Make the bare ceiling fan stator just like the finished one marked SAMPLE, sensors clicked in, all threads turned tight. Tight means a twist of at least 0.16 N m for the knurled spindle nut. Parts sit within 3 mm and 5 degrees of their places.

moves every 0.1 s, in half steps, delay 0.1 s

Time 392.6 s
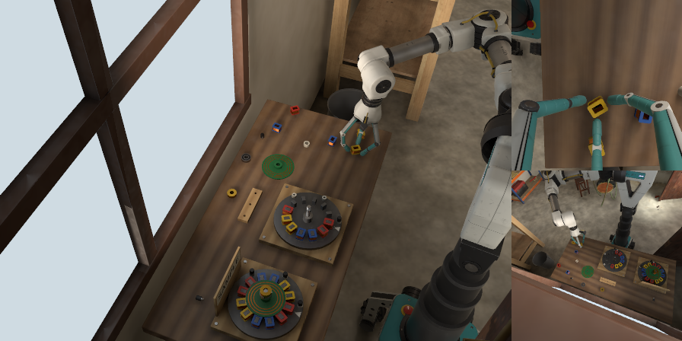C550 R579835556491600498434496575038t500475699i522513699m478513699e667744588

Rt500505500i496498500m503498500
Rt500505500i497498500m503498500
Rt500505500i497498500m503498500
Rt500505500i496498500m503498500
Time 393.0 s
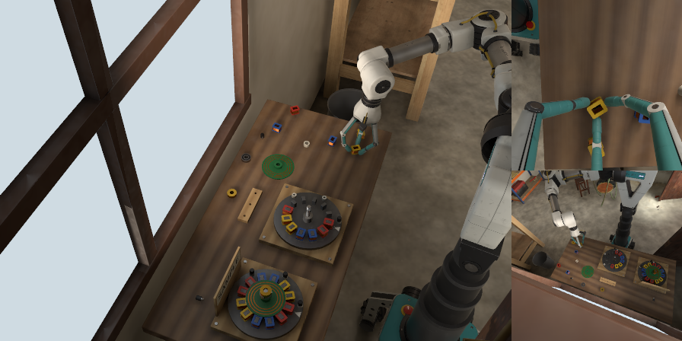C550 R579835556491600498435496576026t500482700i517510699m482510699e666744588

Rt500502500i498499500m501499500
Rt500505498i493496498m507496498
R501496496t500508497i490493496m511493496
R503476496t500508497
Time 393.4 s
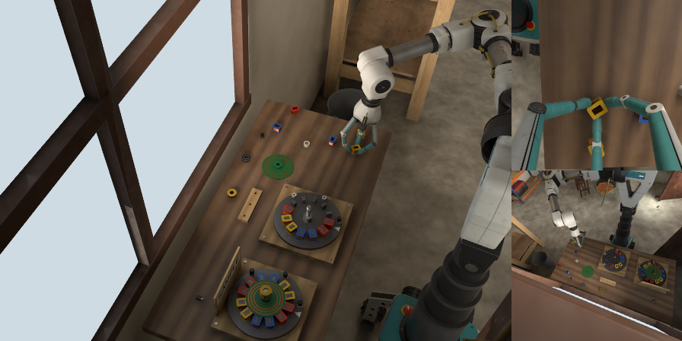C550 R579835556491600498435496576024t500484699i516510699m483510699e666744588

R501450494t500509497i489493496m512493496
R491416476
R481396453502502500500t500509497m511492496
R462402414i489493496m511492496e440480507
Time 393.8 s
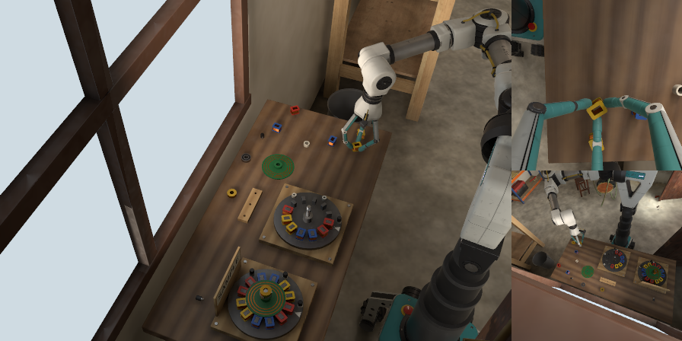C550 R579830556491600498435496576022t500484699i515509699m484510699e667743588

R451426382t500509497e400488504
R440454358500502500500m512492496e369498497
R436476345500504500500
R432488340
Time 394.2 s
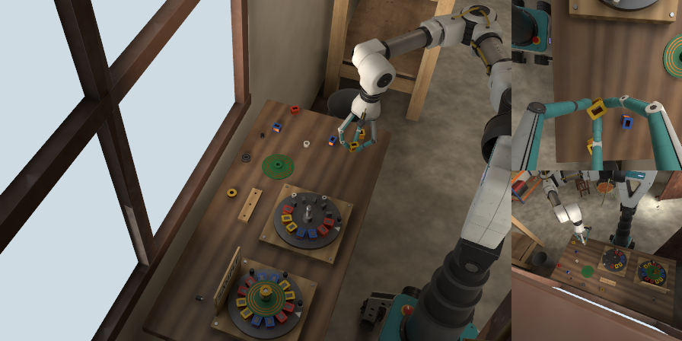C550 R572817541491600499436495576022t500484699i515509699m484510699e654740588

R433494339
R432496340500502500500
R434498343
R439500352498504500500e352512432
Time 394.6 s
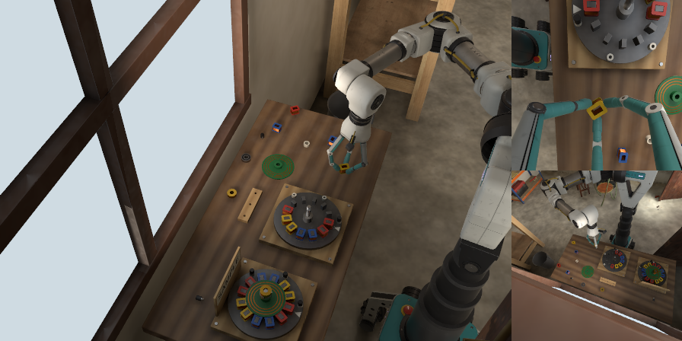C550 R562816517491600499437495577022t500484699i515509699m484510699e628743583

R443504364
R452510384
R462516403500502502500
R474526431m511491496
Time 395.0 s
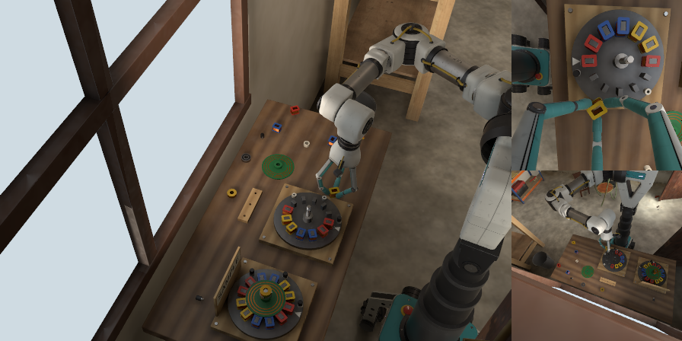C550 R552817494492600499438496578022t500484699i515509699m484510699e602745570

R484530457
R493524477
R497514490
hold
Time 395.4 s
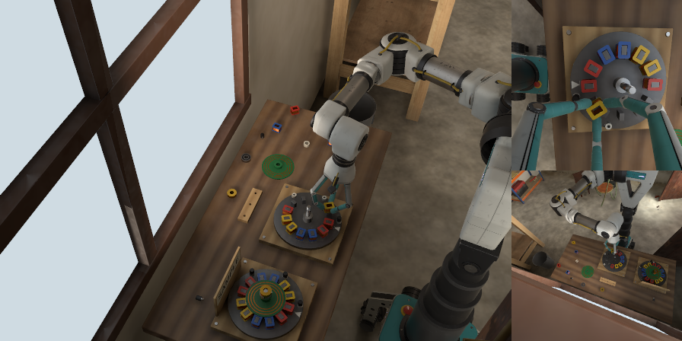C550 R550821488491600499439496579022t500484699i515509699m484510699e598748566

hold
hold
hold
R505498497500504500500
R507500495500506500500
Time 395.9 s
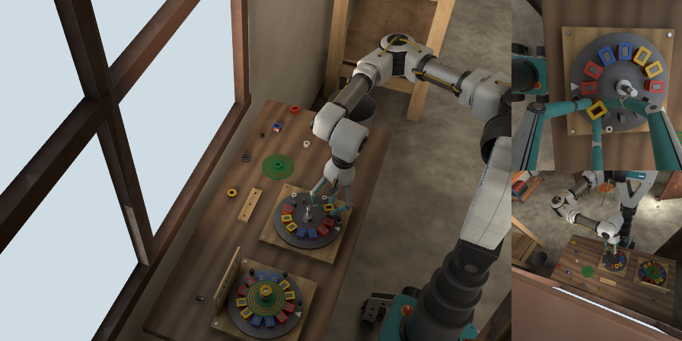C550 R549822487491600499439496579022t500484699i515509699m484510699e598748566

R507506495
R505510497500504500500
R503512496
R502514498
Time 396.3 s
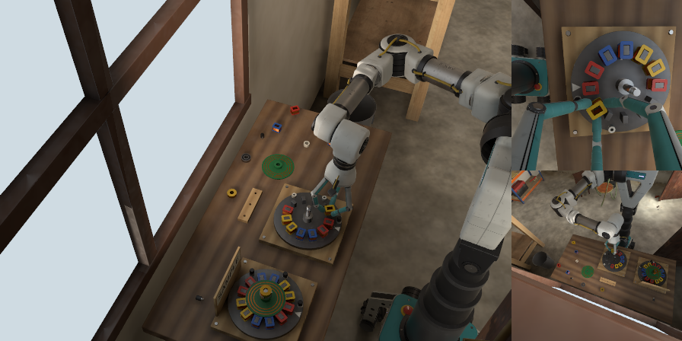C550 R550823487491600499441496580022t500484699i515509699m484510699e598749566

R500514498
R500516498
R501514496
R501514496
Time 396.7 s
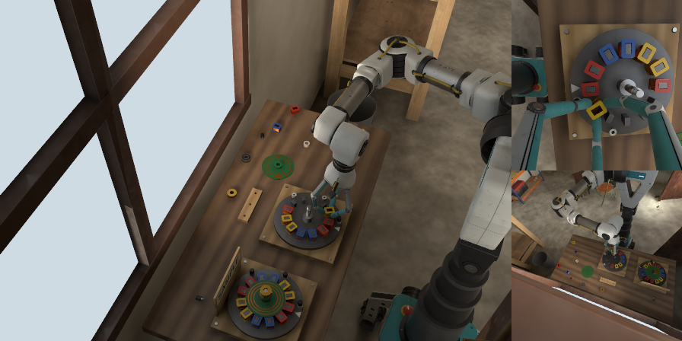C550 R550826487491600499441496581022t500484699i515509699m484510699e598750566

R503514496
hold
R500506498
hold
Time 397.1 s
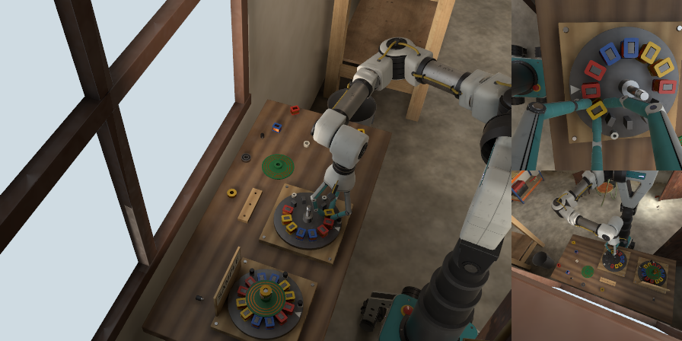C550 R550828487491600499441496581022t500484699i515509699m484510699e598751566

hold
hold
Rt500508498i491493497m510492496
R500500498t500503499i496497499m504497499
Rt500499500i501500500m499500500
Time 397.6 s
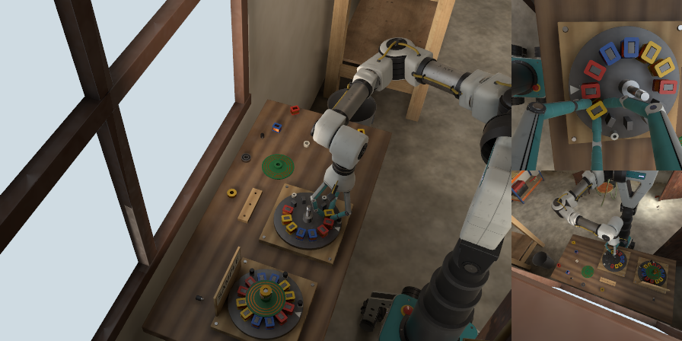C550 R550828487491600499441496581022t500484699i515509699m484509699e598752566

Ri501501500m499501500
Rt500499500i501501500m499501500
R502496498502502500500t500498500i502501500m498501500
R500480500500506500500i502501500
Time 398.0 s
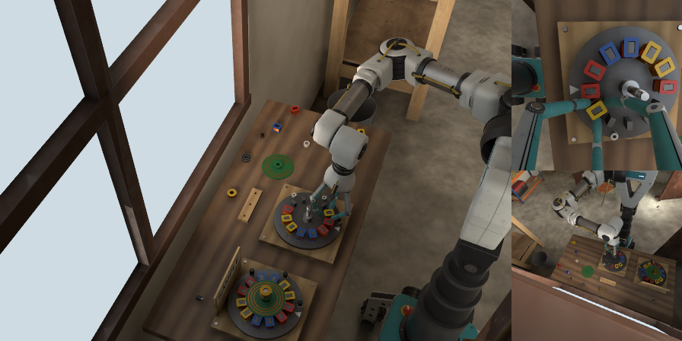C550 R550828487491600499441496581026t500482699i516510699m482511699e598752566

R497462504500514500500i501501500
R489448521498538500500t500498500i501500500m501500500
R478448539494564499500t500498500i501500500m501500500
R464458567492596499500t500498500m500499500
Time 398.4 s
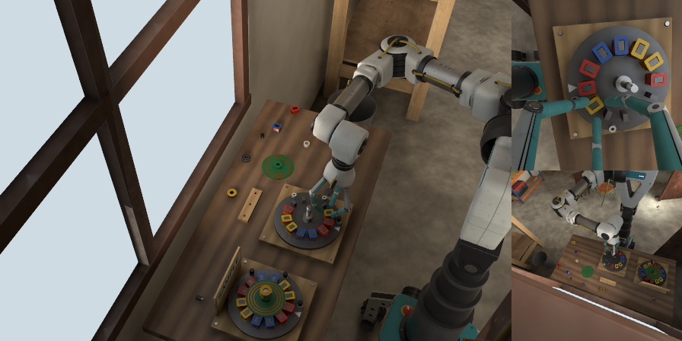C550 R549823489491600499450496586030t500479699i518511699m481511699e598750566

R452468590490618499500m499500500
R444480607490634499500t500499500
R441488615488640498500
R440494619490644499500
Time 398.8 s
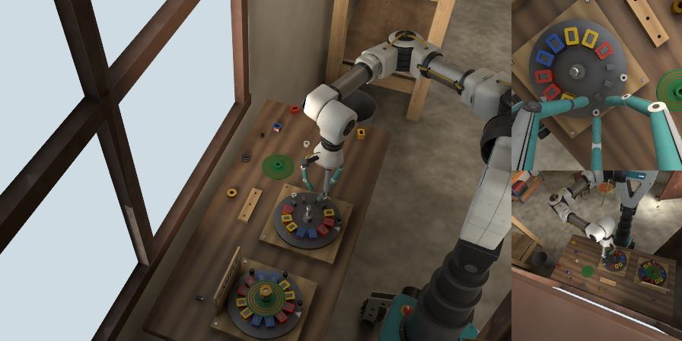C550 R541818504492600499517502599032t500478699i519511699m480511699e605749571

R440496619490644499500
R438496618490646501500
R438498618490646501500
R438498618490646501500e513498508
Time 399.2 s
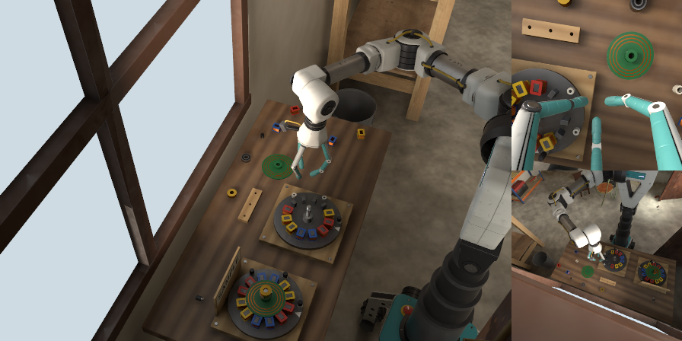C550 R531818523492600499580507559032t500478699i519511699m480511699e610750574

R440498619490646501500
R438496618492646501500
R438496618492646499500
R438498618492646499500
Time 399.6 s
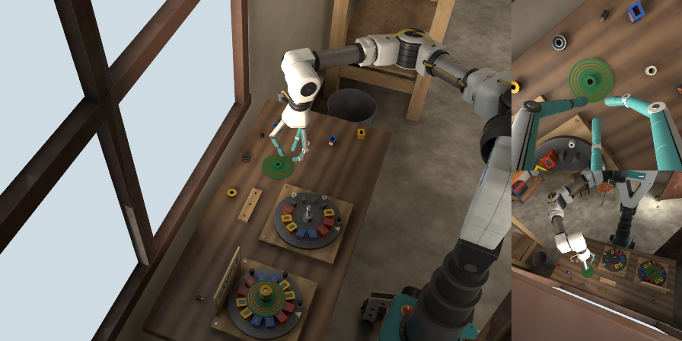C550 R521818541492600500599507486032t500478699i519511699m480511699e610749574

R438498618490646501500
R438500618492646501500
R440504617492644501500
R444516609492638501500
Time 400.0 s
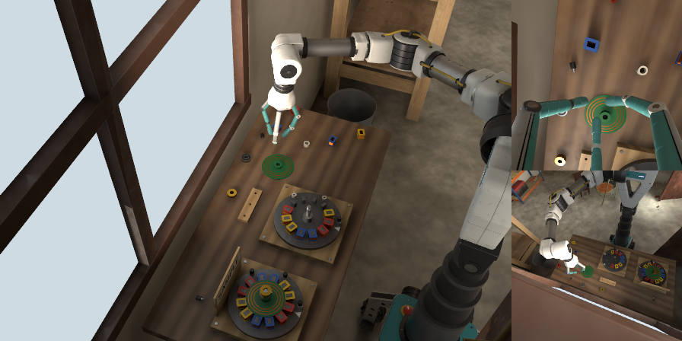C550 R513818557493600500569504428032t500478699i519511699m480511699e607749572

R449528600494630501500
R459540575496608501500
R470546552498584502500
R482550528500554500500
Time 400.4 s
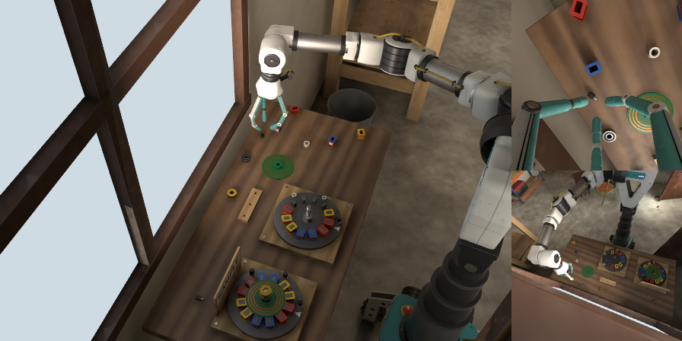C550 R504824573493600500505500400032t500478699i519511699m480511699e599750566

R490548515
R495534503
hold
R500506498500500502500
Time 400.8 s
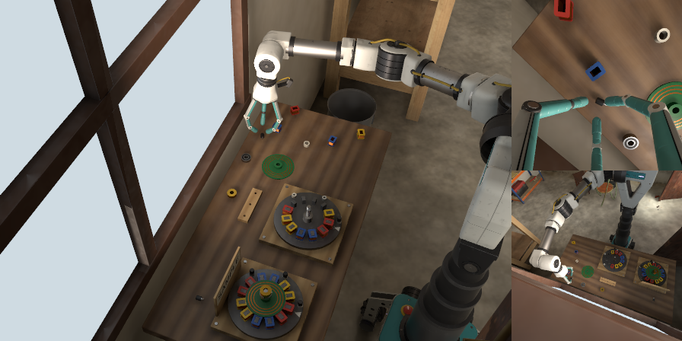C550 R503830575494600501492500400032t500478699i519511699m480511699e597753564

R502500498
hold
hold
R505500497500526500500t500502500i498499500m502499500
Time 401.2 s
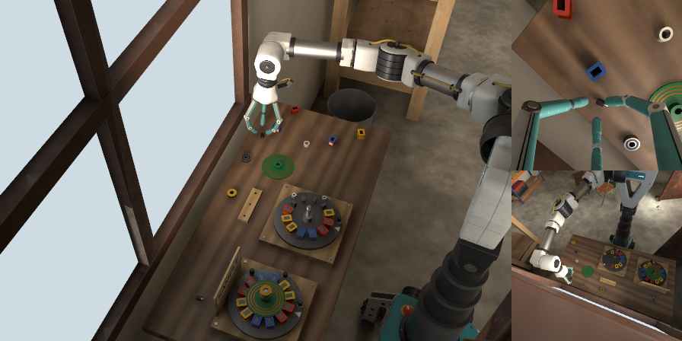C550 R503830575493600500493500400032t500478699i519511699m480511699e597753564

R507506497500546500500i497498499m503498499
R507512497500548500500t500507498i491495497m509495497
R507518497t500501500i500499500m501500500
R503524496t500503499i497498499m504498499
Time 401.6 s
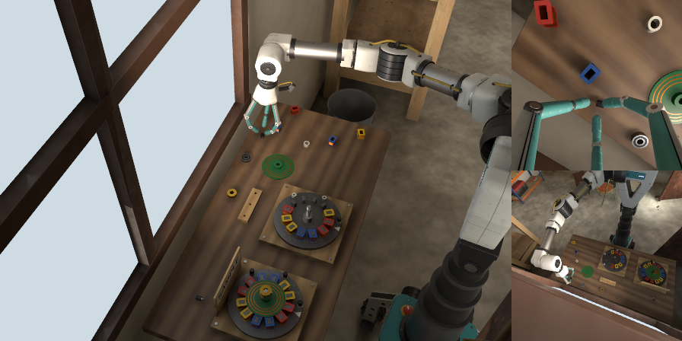C550 R503832575493600502472500404019t500483698i513507697m486508697e598754565

R503526496t500498501i504502502m497502502
R501520496
hold
hold
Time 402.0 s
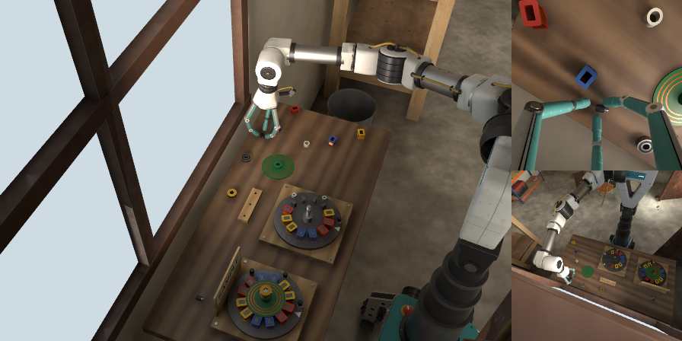C550 R503836575493600502470500405025t500481699i516509699m484509699e597755564

hold
R502498498
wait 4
R502496498
hold
hold
R500498498502474500500t500504500i496498500m504498500
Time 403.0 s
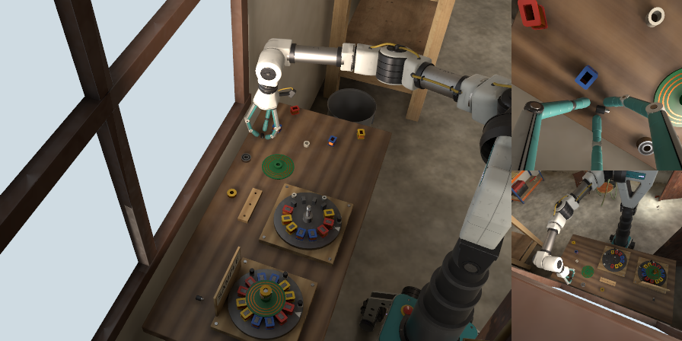C550 R504836575493600502470500405025t500481699i517509699m484510699e598756564

R498500498502452500500
R498500498502452500500t500504500i496498500m504497500
R498500498t500504500i496498500m504497500
Rt500504500i496498500m504498500
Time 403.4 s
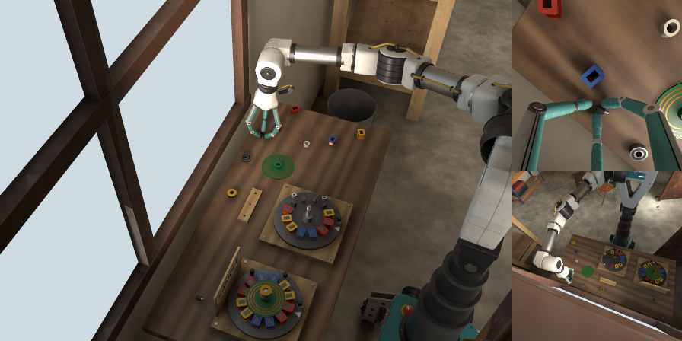C550 R503836575493600501491500400015t500486699i512507699m488507699e597756564

Rt500504500i496498500m501500500
Rt500504500i501500500m500501500
Rt500504501
Rt500504500
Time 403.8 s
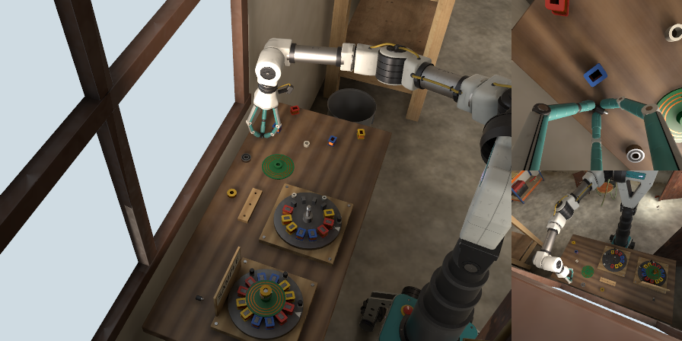C550 R503836575493600501493500400011t500491699i512507699m488507700e597755564

Rt500505500
Rt500502499i498499500m504498499
Rt500505498i493496498m509495497
Rt500505497i491495497m511494496
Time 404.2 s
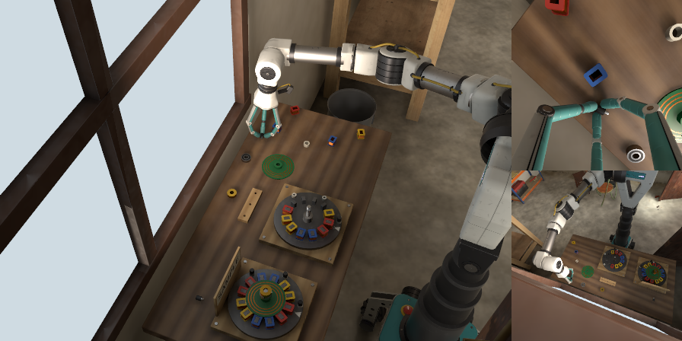C550 R503836575493600501493500400009t500494699i512507699m488507700e597756564

Rt500506498
hold
R503496496500498500500t500505499
R505482491500496500500
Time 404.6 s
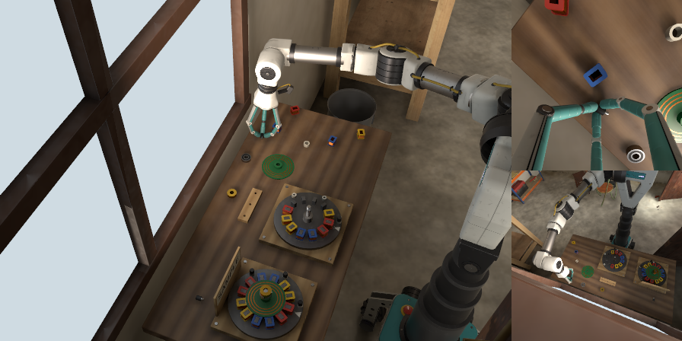C550 R503836575493600501493500400007t500496699i511506699m489506699e597756564

R511468483500490502500
R521458465497472510500
R536458445493450517500
R554464419494424529500
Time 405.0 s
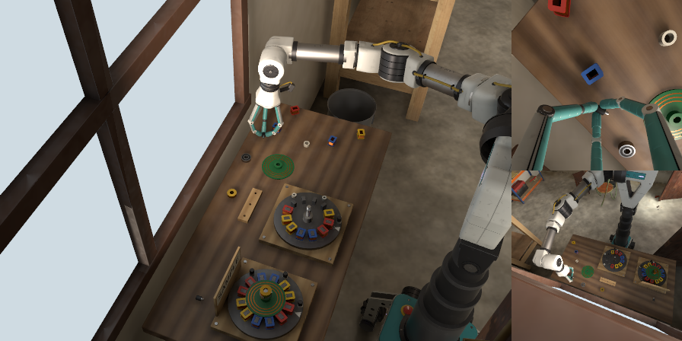C550 R505832571489599499504499400007t500496699i511506699m489506699e603755568

R572470397494404538500
R582474381499390546500
R590478372502382553500
R590482366509380560500
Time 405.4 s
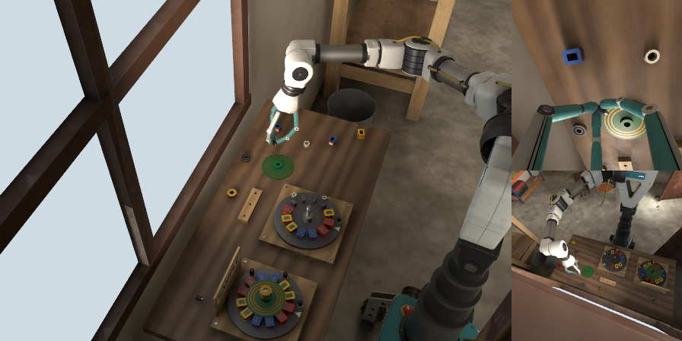C550 R515828555472595487554505416006t500496699i511506699m489506699e624760578

R591482364515382565500
R591484362522386568500
R591484362528392573500
R591486362533396578500
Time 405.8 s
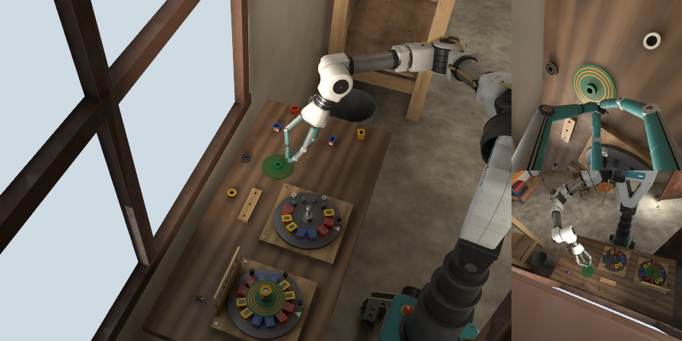C550 R526826537454585475584532456006t500496699i511506699m489506699e641763582

R589486365537402580500
R583486373539412579500i491497497m510496496
R576490384538424574500
R563494402533442562500
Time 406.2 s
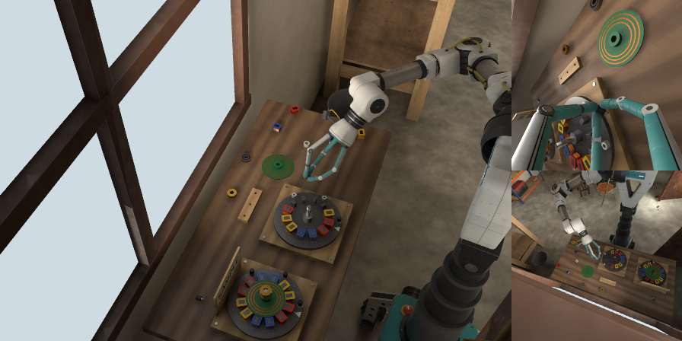C550 R539823514437567461569572512006t500496699i511506699m489506699e663765583

R550498420526458546500
R537504439516474529500
R527512453
hold
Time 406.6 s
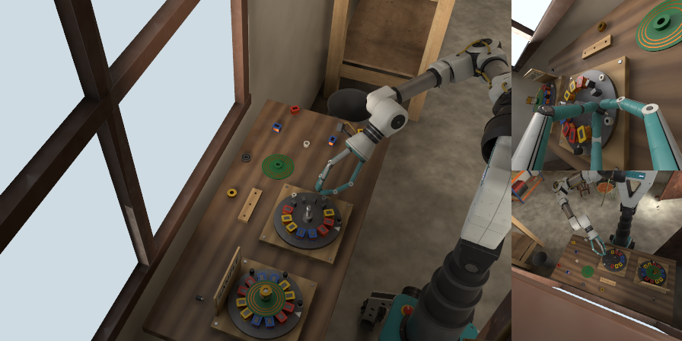C550 R546823504432558456549581532006t500496699i511506699m489506699e669766582

R509506481500498502500
hold
hold
Rt500504498i491496497m511497497
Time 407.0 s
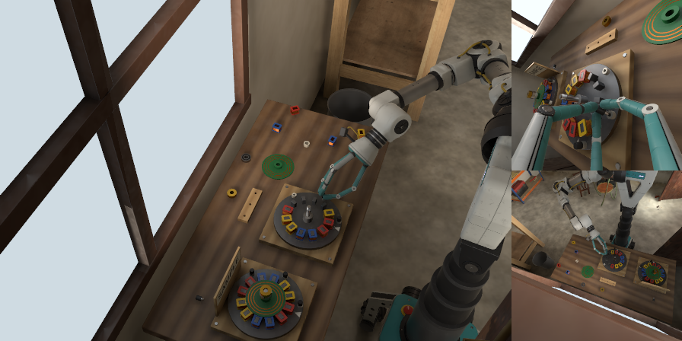C550 R547824502432557455548582532006t500496699i511507699m489506699e670766582

hold
hold
hold
R499500494
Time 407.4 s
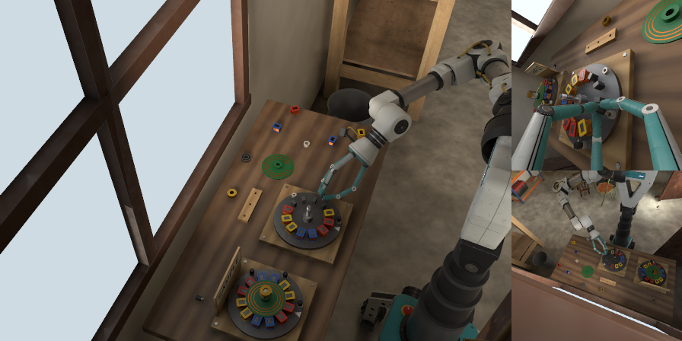C550 R547824502432557455548582532006t500496698i511506699m490506700e670766582

hold
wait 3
R503498496
R505498495
R505500495
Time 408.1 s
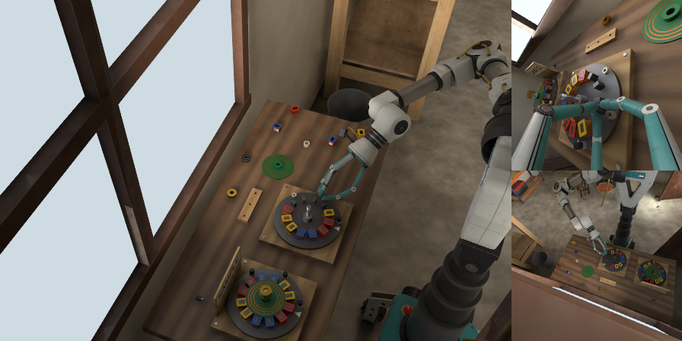C550 R547824502432557455548582532006t500496698i511506699m490506700e669767582

R505502495
R501504496
R501506496e500494502
R499506496
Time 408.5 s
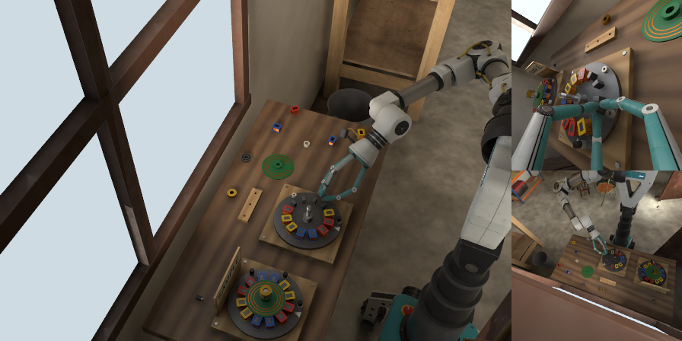C550 R547825502432558455548582532006t500496698i511506699m490506700e669767582

Rt500503499i490497497m510496496
hold
R501500494
hold
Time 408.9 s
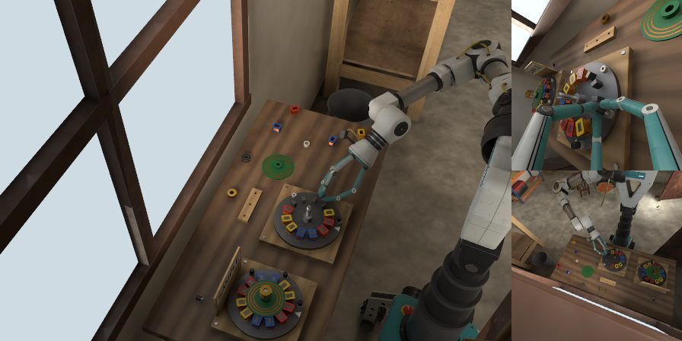C550 R547825502432557455548582532007t500496699i511506699m490506699e669766582

hold
hold
R503498496
R504500499
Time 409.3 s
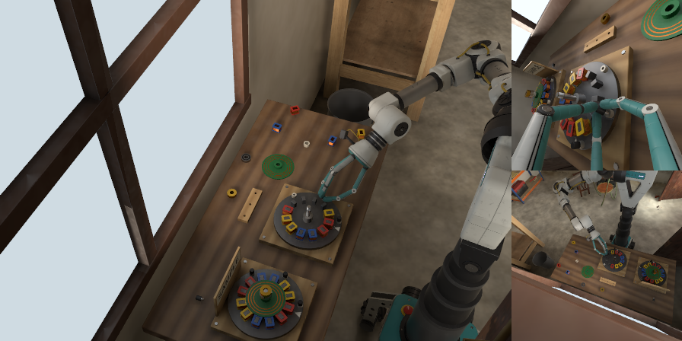C550 R547825502432557455548582532007t500496699i511506699m490506699e669766582

R508500501
R510500501
R512500502
R512500502
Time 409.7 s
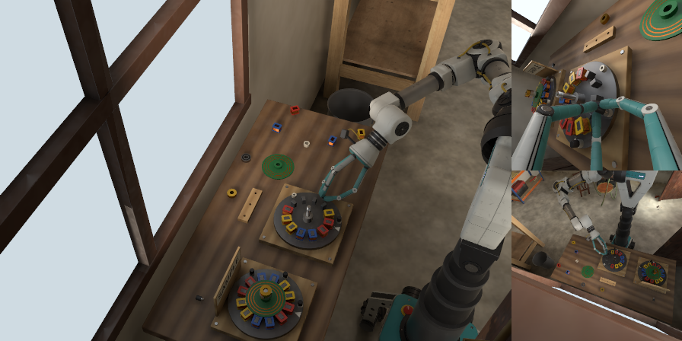C550 R548825502432557455548582532007t500495699i511506699m490506699e670766582

R510500501
R508500501
R504498499
hold
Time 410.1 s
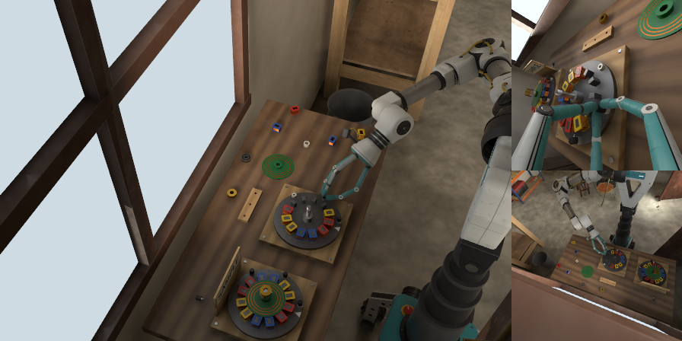C550 R549826503432557455548582532006t500495699i511506699m490505699e671765582

hold
hold
R499498496t500501499i494499498m505498498
R497498493t500501500i499500500m500500501
Rt500499500i501501500m499501500
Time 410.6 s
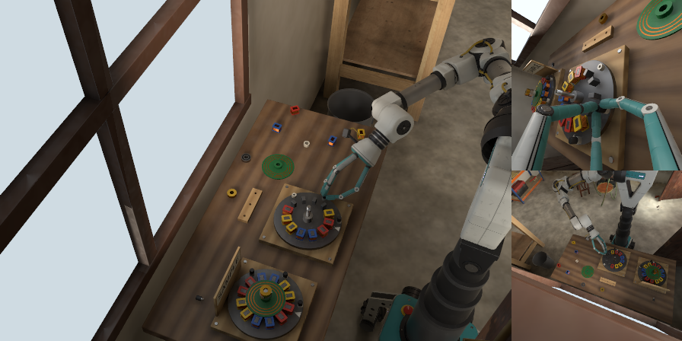C550 R549826503432557455548582532007t500495699i511506699m489505699e671765582

Rt500498500i502501500m499501500
Rt500498500i502501500m498502499
R499496494502502500500t500497500i502502500m498502500
R499486494505502493500t500490500i505503500m495503500
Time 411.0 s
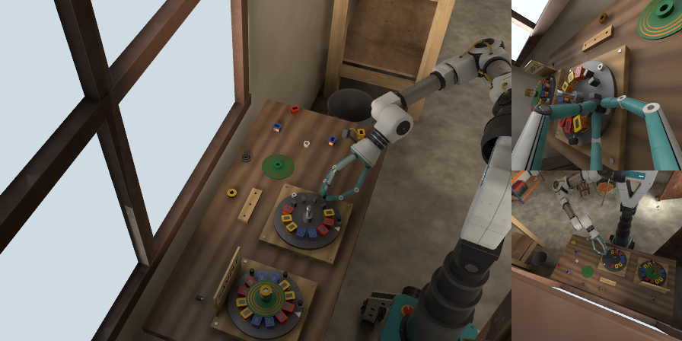C550 R549826503432558455548582532013t500492699i514507699m487507699e671765582

R497476492511500483500i503502500m497502500
R495472491524500463500i501501500
R489472490536500445500t500498500i499500500
R485476490547500426500t500499500e303502493
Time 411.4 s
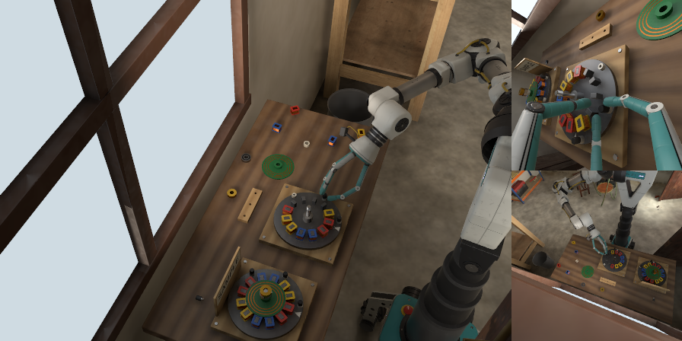C550 R549824502438567459556574537023t500483699i517509699m484509699e667765583

R483478489557502415500t500499501e251490476
R483478489560502410500e230472452
R487480490559500414500
R489482490551500427500
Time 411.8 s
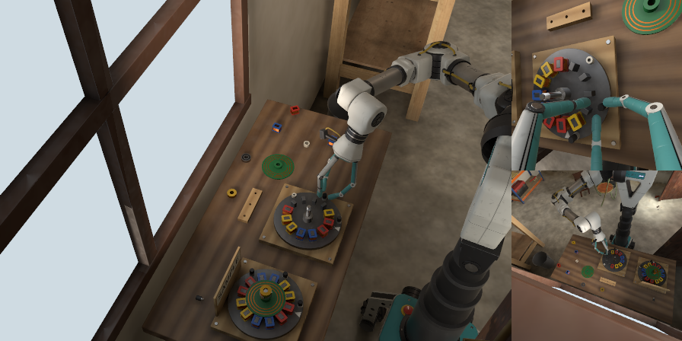C550 R548823502472594481579534551024t500482700i516509699m484509699e635765580

R491486493536500449500
R495488493
R499492496510500487500
hold
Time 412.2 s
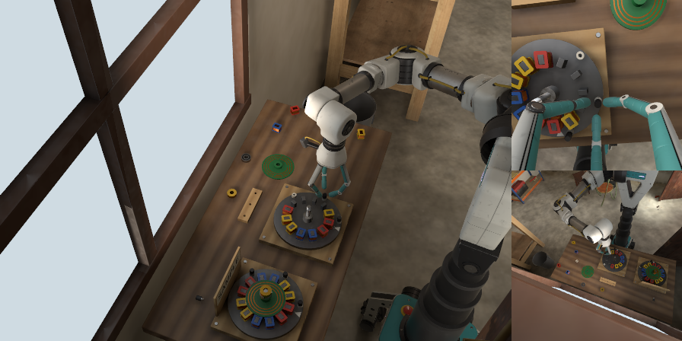C550 R548822503499600500584501555024t500482700i516509699m484509699e607760569

R500498498
hold
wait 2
Rt500505500i497498501m503499501
R500500498
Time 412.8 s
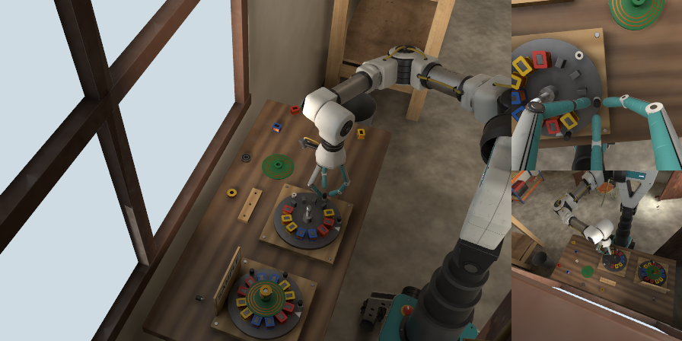C550 R548822503500600501584500555024t500482700i516509699m484509699e606760569

R500502498498500500500t500506500i496498500m504498500
Rt500505500i495497500m505497500
R500502498t500505500i495497500m505497500
R500502498t500505500i495497500m505497500
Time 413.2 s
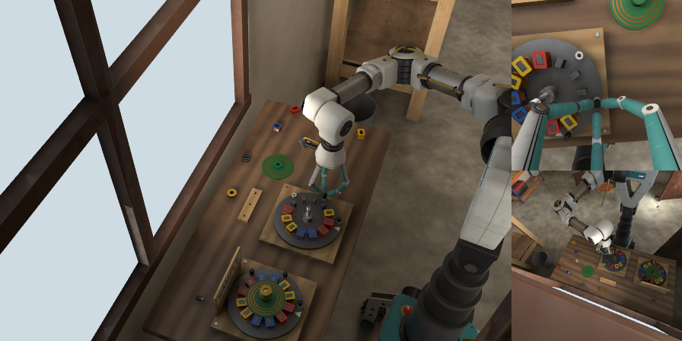C550 R548822503500600500584500555012t500489700i512507700m488507700e606760569

R501502496t500505500i495497500m505497500
R501506496t500505500i495497500m505497500
R501508496t500501500i499499500m501499500
R500512498t500506498i493496497m507496497
